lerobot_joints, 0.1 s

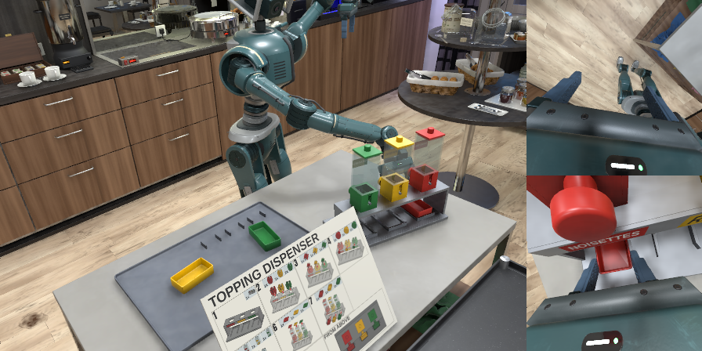R joints 74 26 -96 55 -134 64 87, 673 -306 42, 45 -40 -80, -66 -75 1, 55. L joints 155 65 -114 116 -50 111 -128, 300 292 430, 0 0 -100, 0 -100 0, 110. Torso joints 493. Base. Camera 783 -1552 831, -39 77 -50, 90 42 -6
{"right_j1.pos": 74.0, "right_j2.pos": 26.3, "right_j3.pos": -96.2, "right_j4.pos": 54.9, "right_j5.pos": -133.8, "right_j6.pos": 64.0, "right_j7.pos": 86.8, "right_grip.pos": 50, "left_j1.pos": 155.5, "left_j2.pos": 64.6, "left_j3.pos": -114.5, "left_j4.pos": 115.6, "left_j5.pos": -50.1, "left_j6.pos": 110.5, "left_j7.pos": -127.5, "left_grip.pos": 100, "t1.pos": 493.1, "forward.pos": 0.0, "left.pos": 0.0, "turn_left.pos": 0.0}

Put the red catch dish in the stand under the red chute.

{"right_j1.pos": 73.9, "right_j2.pos": 26.5, "right_j3.pos": -96.4, "right_j4.pos": 55.2, "right_j5.pos": -134.6, "right_j6.pos": 63.7, "right_j7.pos": 87.5, "right_grip.pos": 62, "left_j1.pos": 155.4, "left_j2.pos": 64.5, "left_j3.pos": -114.5, "left_j4.pos": 115.5, "left_j5.pos": -50.1, "left_j6.pos": 110.5, "left_j7.pos": -127.5, "left_grip.pos": 100, "t1.pos": 493.0, "forward.pos": 0.0, "left.pos": 0.0, "turn_left.pos": 0.0}
